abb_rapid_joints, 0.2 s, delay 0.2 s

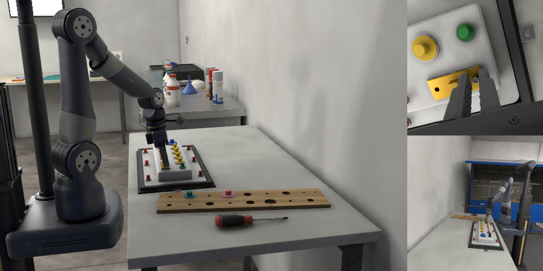R joints -35 10 118 -8 44 41, 327 160 77, 16 0 -99, -2 -100 0, 12. Torso joints 461. Base. Camera 237 -1196 531, 16 95 -26, 99 -17 -3
MoveAbsJ [-34.8,10.4,118.0,-7.9,44.3,41.0], vmax, fine, tool0;
g_MoveTo 12.4;
Set_torso [460.6];
Set_base [0.0,0.0,0.0];

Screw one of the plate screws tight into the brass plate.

MoveAbsJ [-33.4,11.8,116.2,-4.7,47.2,37.3], vmax, fine, tool0;
Set_base [0.1,0.2,0.0];
